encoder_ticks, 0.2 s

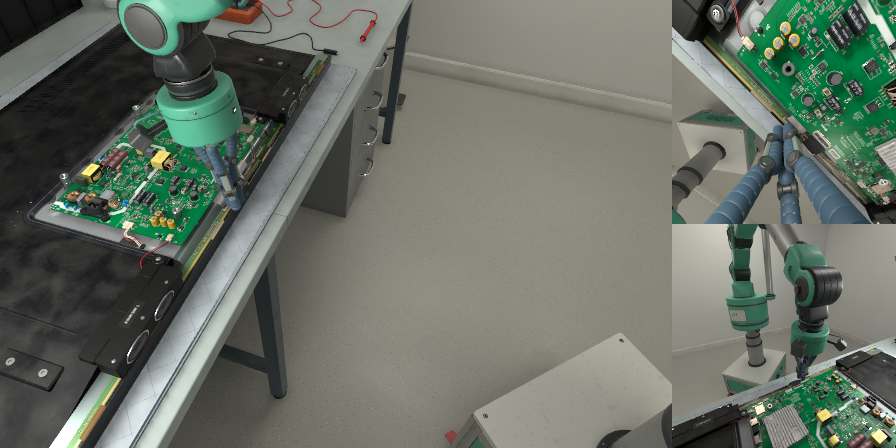R joints -47 48 23 58 0 60 90, 613 623 42, -11 -11 -99, 68 72 -16, 2. Torso joints 149. Camera 76 730 581, 58 -32 -75, -44 -90 4
1514,2591,2314,2712,2049,2728,3075,2,149

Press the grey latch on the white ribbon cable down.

1514,2579,2310,2718,2047,2745,3077,0,149
